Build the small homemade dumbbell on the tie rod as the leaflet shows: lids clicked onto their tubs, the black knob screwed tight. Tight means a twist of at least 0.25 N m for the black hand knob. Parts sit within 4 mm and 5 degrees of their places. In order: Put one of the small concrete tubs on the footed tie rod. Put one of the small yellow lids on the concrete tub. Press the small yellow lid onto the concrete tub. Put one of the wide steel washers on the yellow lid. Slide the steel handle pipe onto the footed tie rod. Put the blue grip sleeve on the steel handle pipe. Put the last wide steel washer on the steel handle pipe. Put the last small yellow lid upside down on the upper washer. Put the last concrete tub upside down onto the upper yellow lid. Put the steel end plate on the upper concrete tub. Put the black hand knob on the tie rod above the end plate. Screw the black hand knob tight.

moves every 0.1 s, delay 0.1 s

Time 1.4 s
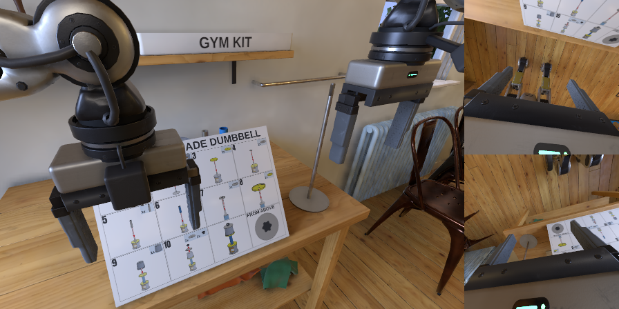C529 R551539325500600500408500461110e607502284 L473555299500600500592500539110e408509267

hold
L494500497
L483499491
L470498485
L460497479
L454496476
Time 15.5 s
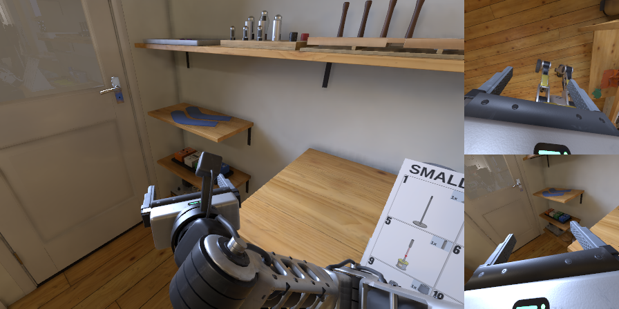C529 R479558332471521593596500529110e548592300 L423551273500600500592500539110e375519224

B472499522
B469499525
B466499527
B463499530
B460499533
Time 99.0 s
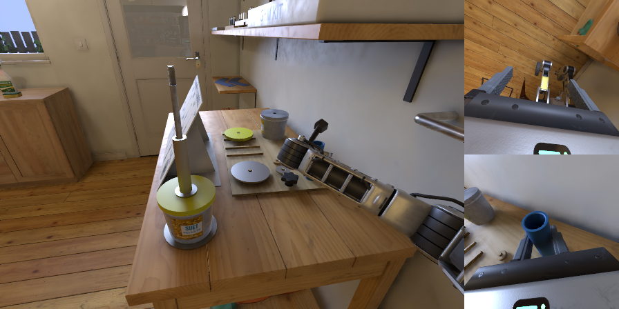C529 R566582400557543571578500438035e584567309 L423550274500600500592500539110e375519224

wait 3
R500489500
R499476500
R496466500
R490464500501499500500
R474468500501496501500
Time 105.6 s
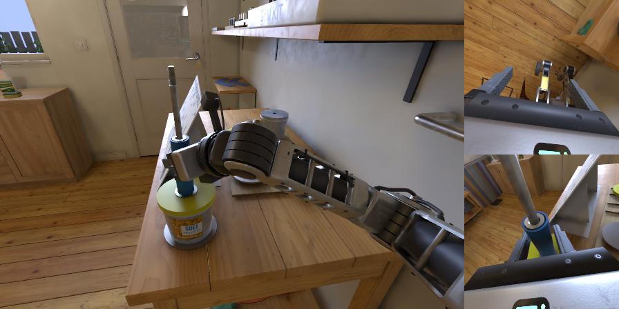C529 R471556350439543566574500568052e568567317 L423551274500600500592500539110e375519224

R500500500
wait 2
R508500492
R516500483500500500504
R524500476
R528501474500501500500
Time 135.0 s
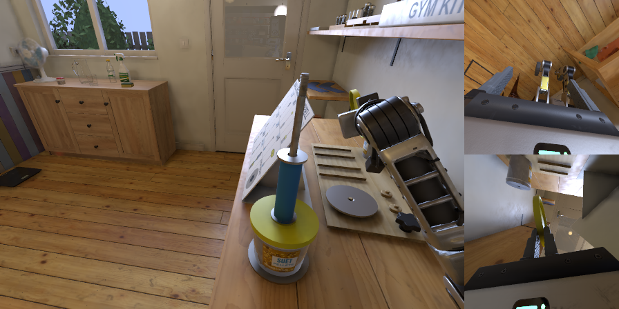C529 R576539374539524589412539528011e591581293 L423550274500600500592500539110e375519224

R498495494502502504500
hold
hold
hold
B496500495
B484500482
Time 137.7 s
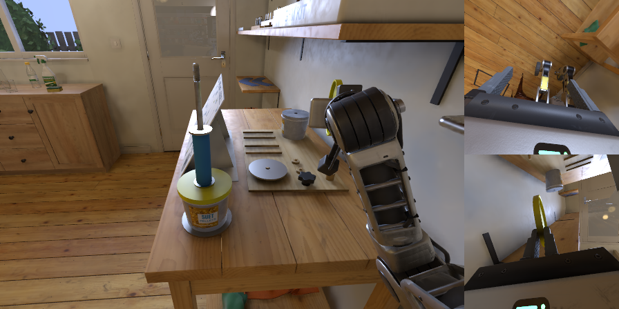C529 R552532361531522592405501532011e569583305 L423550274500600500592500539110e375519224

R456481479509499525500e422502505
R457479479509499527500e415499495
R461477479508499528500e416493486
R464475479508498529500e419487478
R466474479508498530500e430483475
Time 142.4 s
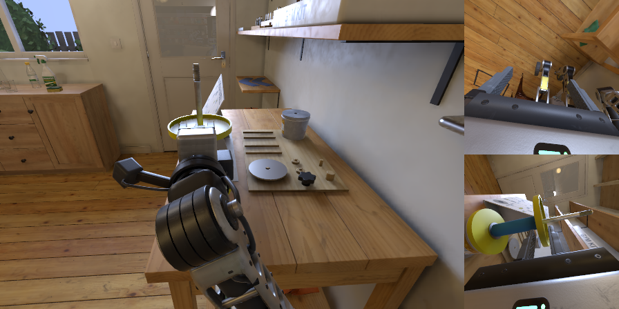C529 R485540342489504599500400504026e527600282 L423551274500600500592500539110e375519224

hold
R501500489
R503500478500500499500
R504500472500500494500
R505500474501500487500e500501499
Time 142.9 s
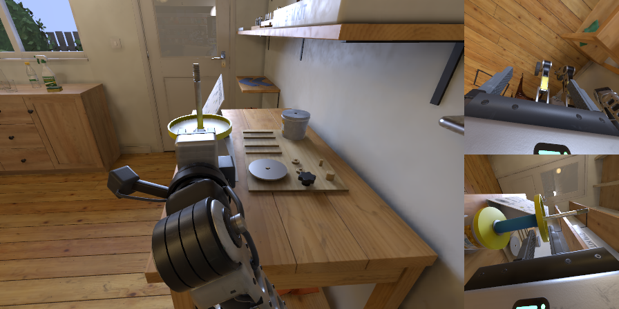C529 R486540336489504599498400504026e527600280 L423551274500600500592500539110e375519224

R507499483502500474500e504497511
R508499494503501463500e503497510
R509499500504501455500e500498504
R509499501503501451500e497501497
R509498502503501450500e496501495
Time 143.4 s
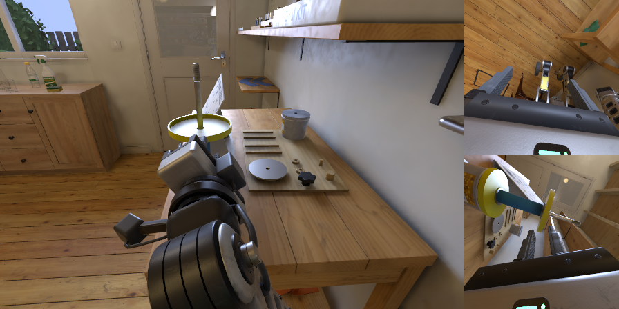C529 R490539330493505600441420500026e528600282 L423550274500600500592500539110e375519224

R509499502502501450500e495501493
R509500502501501449500e497500499
R508499501500501449500e498499501
R508498502500500450500e496500497
R509499504499500450500e498500499
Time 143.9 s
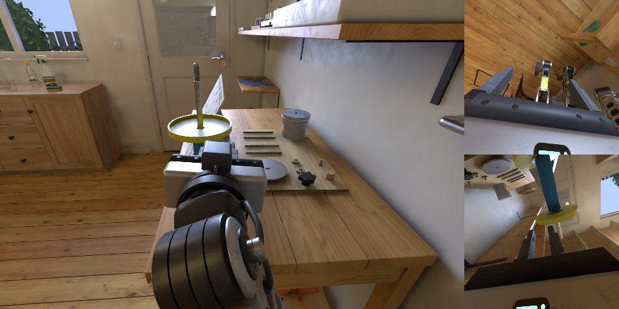C529 R495539331500507600400501500026e526600280 L423550274500600501592500539110e375519224

R511500506498500451500e499499502
R513499509497500451500e499499502
R514499510496500452500e499499502
R513499511495500452500e499498503
R513500512494499452500e500498503
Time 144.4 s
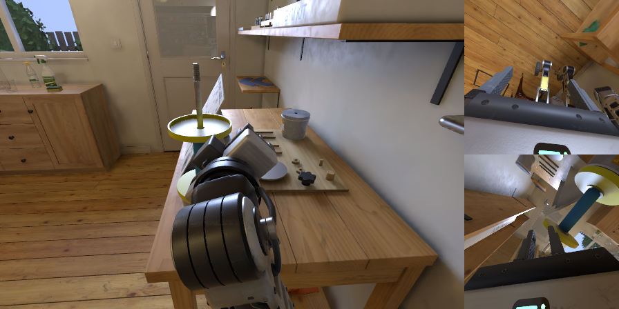C529 R501538335507509599439579497026e525599281 L423550274500600501592500539110e375519224

R514500513494498452500e503498506
R515500512493498452500e502499505
R517499511493498453500e500499503
R523499511492498454500e504499505
R530500512491499456500e507499506
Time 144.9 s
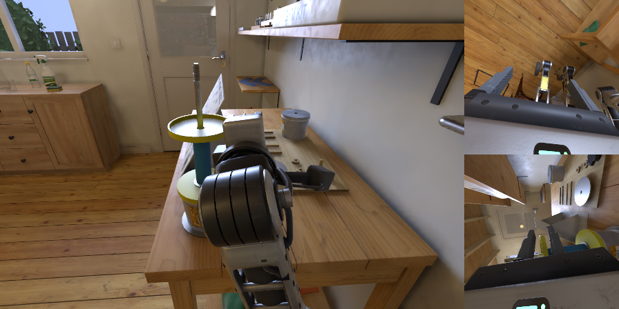C529 R510538342514513598523596484026e526599283 L423550274500600501592500540110e375519224

R536501514490500460500e511498510
R538501516489500464500e511498510
R536501518490500468500e514496514
R530500518491501473500e519495517
R521500515493501481500
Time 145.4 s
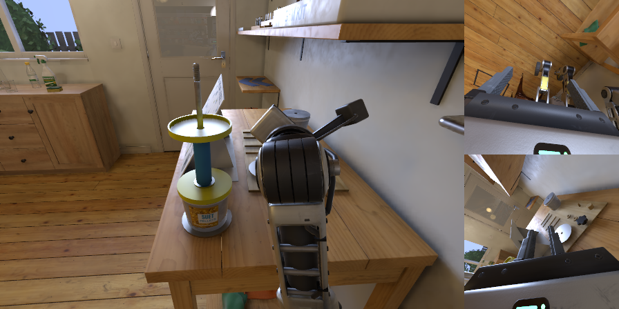C529 R529538350525519595577556469026e532597288 L423550274500600501592500539110e375519224

R513500510495500488500
R506500505497500494500
hold
R500501500
hold
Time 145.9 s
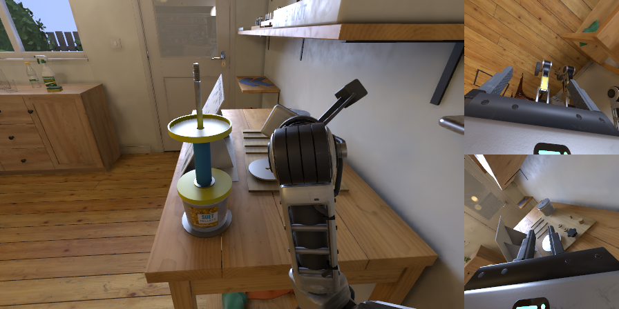C529 R534538354528521594584541465026e537596293 L423551274500600500592500539110e375519224

R501500500
R509501504499500498500
R519503509497501496500
R531505516495502493500
R541506521494502491500
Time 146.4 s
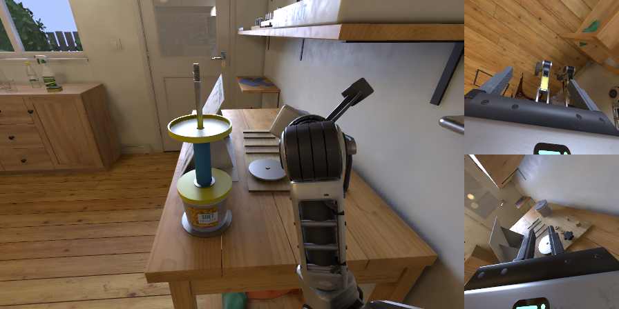C529 R539539357530523593586536463026e540596294 L423551274500600501592500539110e375519224

R547506523493501490500e529497506
R549506523492501490500e529496506
R550506524491502490500e530494506
R550507524491502490500e539491505
R546507522492501491500e552487502
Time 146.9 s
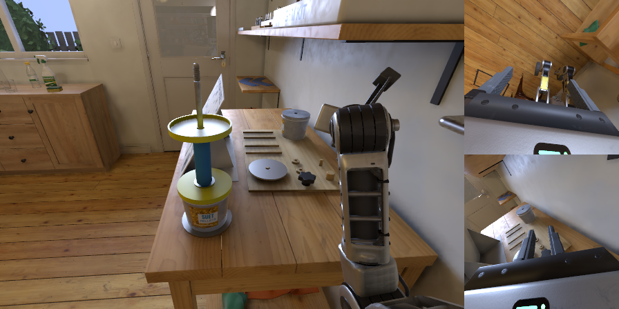C529 R565543369538530588589514457026e555594297 L423550274500600501592499539110e375519224

R540506519493501492500e552485499
R529503514495501495500e539486498
R517502508497500497500e527489497
R508501504e515494498
hold
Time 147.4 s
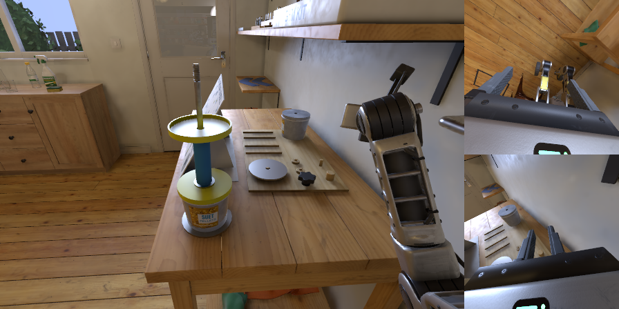C529 R581545377542534584589500455026e578587297 L423551274500600501592500539110e375519224

hold
hold
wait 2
Re511495498
Re521489496
Re525486496
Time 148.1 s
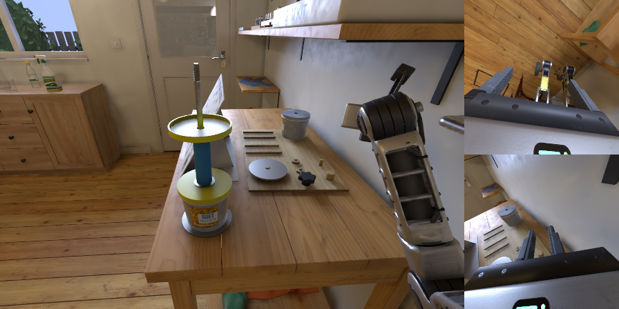C529 R581545377542534584589500455026e581586296 L423550274500600500592500539110e375519224

Re522487496
hold
hold
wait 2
B501500500
B502500500
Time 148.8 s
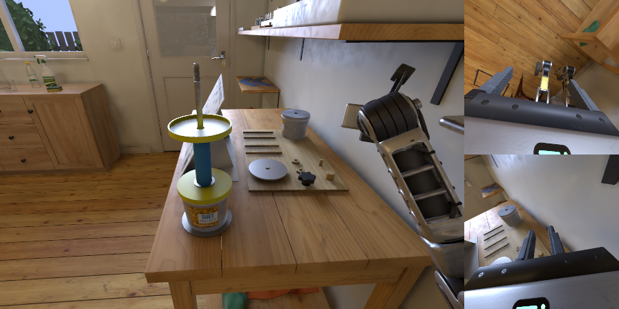C529 R581545377542534584589500455026e589581295 L423550274500600500592500539110e375519224

B504500499
B505500499
B505500499
B506500499
B507500498
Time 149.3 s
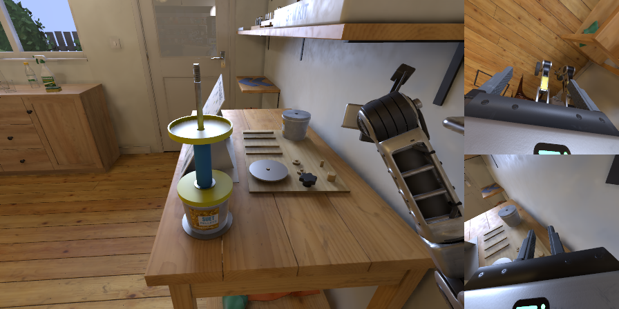C529 R581545377542534584589500455026e589581295 L423550274500600500592500539110e375519224

B508500498
B508500498
B509500498
B509500497
B510500497
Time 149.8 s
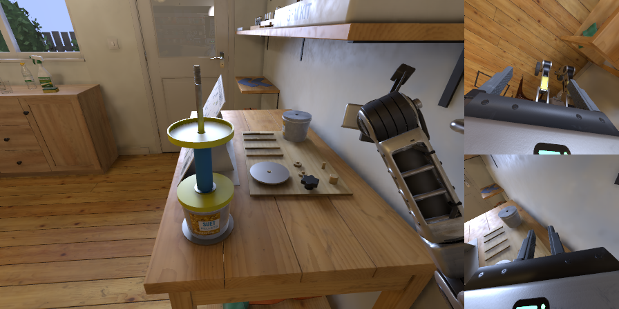C529 R581545377542534584589500455026e589581295 L423550274500600501592500539110e375519224

B510500497
B511500498
B511500498
B511500497
B510500497
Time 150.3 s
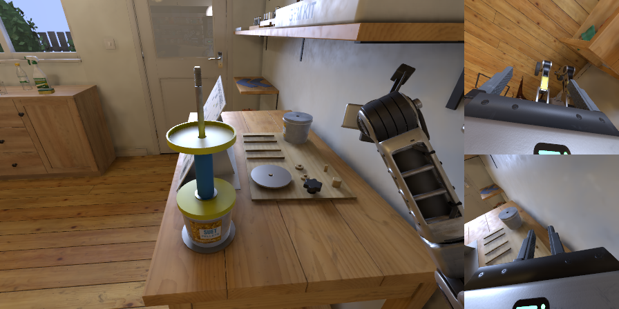C529 R581545377542534584589500455026e589581295 L423550274500600500592500539110e375519224

B510500498
B510500498
B510500497
B509500497
B508500498
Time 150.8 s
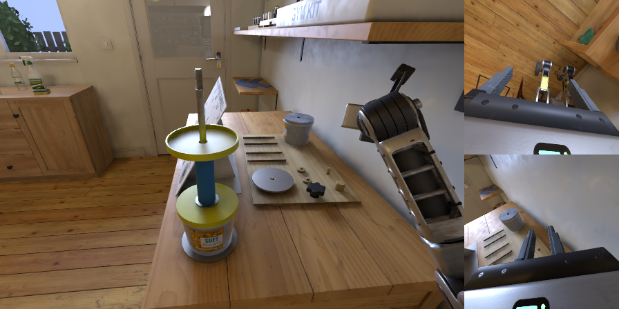C529 R581545377542534584589500455026e589581295 L423550274500600500592500539110e375519224

B508500499
B507500499
B506500498
B505500498
B504500499
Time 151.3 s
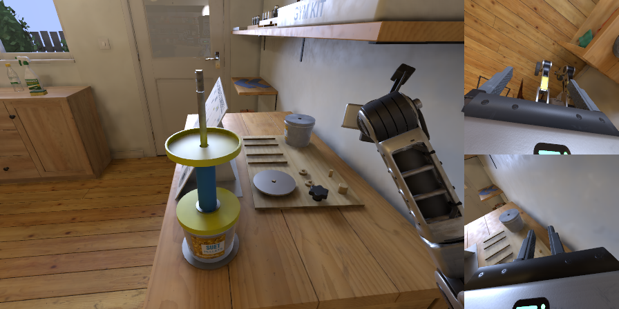C529 R581545377542534584589500455026e589581295 L423550274500600500592500539110e375519224

B503500500
B502500500
hold
B501500499
hold
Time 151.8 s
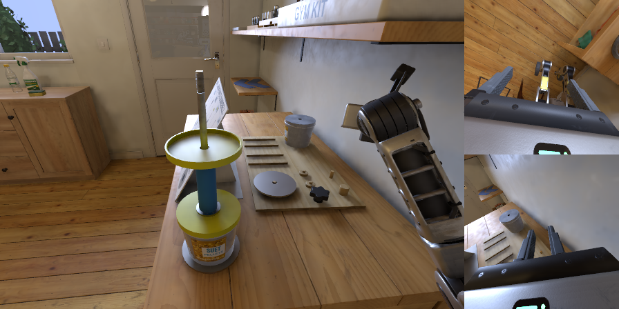C529 R581545377542534584589500455026e589581295 L423550274500600500592500539110e375519224

B502500499
B503500500
B504500500
B504500499
B505500498
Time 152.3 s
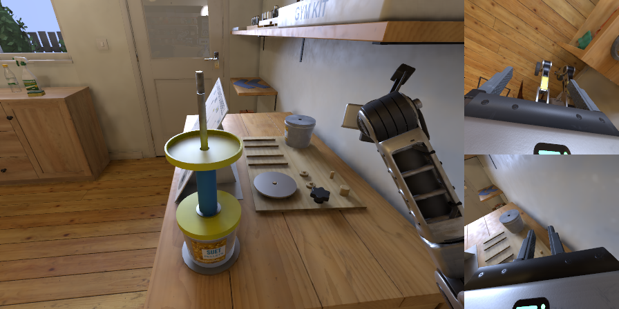C529 R581545377542534584589500455026e589581295 L423550274500600500592500539110e375519224

B505500499
B505500499
B505500499
B505500499
B504500499
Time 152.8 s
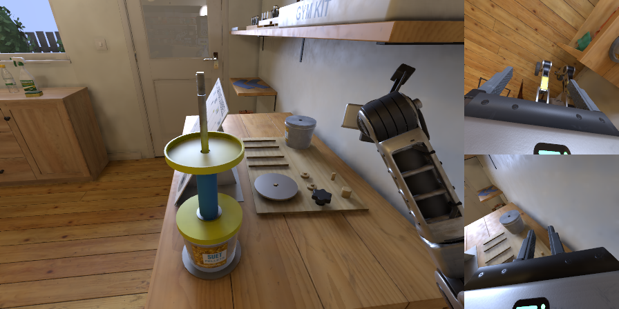C529 R581545377542534584589500455026e589581295 L423550274500600501592500539110e375519224

B504500499
B503500499
B503500499
hold
hold
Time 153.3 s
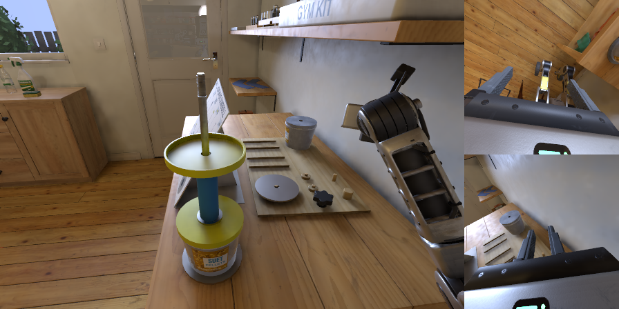C529 R581545377542534584589500455026e589581295 L423550274500600500592500539110e375519224

B500500501
B500500503
B500500505
B500500508
B500500510
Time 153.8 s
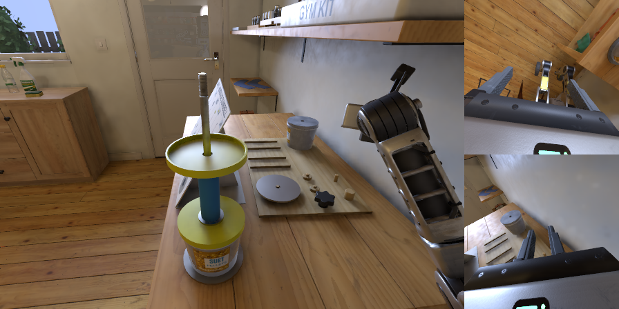C529 R581545377542534584589500455026e589581295 L423550274500600500592500539110e375519224

B500500512
B500500514
B500500516
B500500517
B500500517
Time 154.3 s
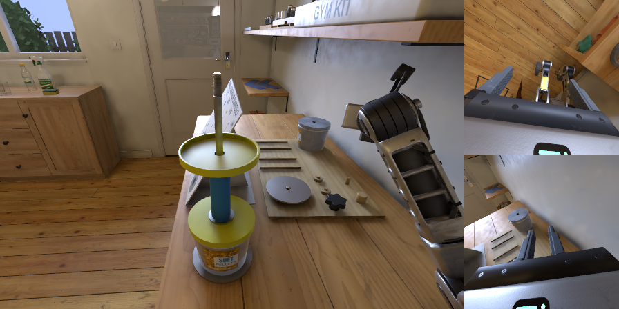C529 R581545377542534584589500455026e589581295 L423550274500600501592500539110e375519224

B500500516
B500500516
B500500516
B500500515
B500500513
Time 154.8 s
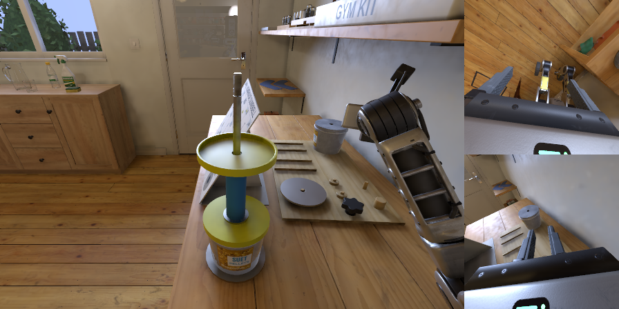C529 R581545377542534584589500455026e589581295 L423550274500600501592500539110e375519224

B500500511
B500500509
B500500507
B500500505
hold
